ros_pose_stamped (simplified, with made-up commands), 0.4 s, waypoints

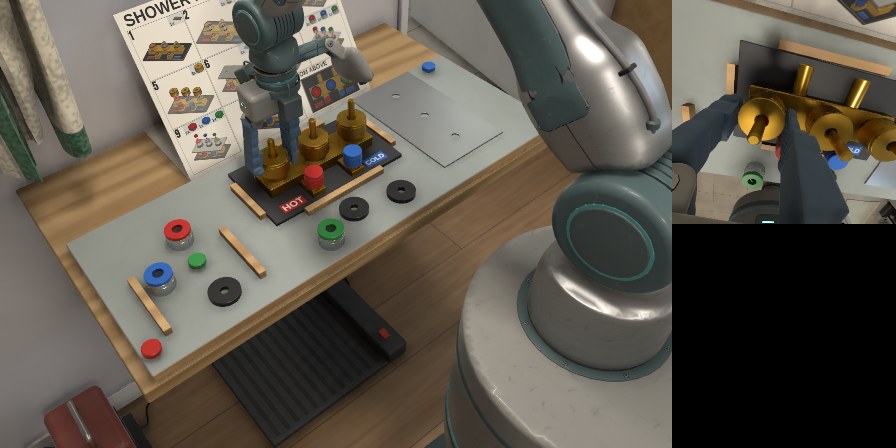R 569 85 81, -1 -1 -100, -4 -100 1, 51. Camera -152 469 773, 57 -38 -73, -58 -81 -4
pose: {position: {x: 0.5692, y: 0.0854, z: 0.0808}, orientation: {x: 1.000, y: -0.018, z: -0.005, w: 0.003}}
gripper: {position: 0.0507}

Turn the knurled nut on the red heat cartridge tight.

pose: {position: {x: 0.5531, y: 0.0943, z: 0.0806}, orientation: {x: 0.930, y: -0.368, z: -0.002, w: 0.003}}
gripper: {position: 0.0394}
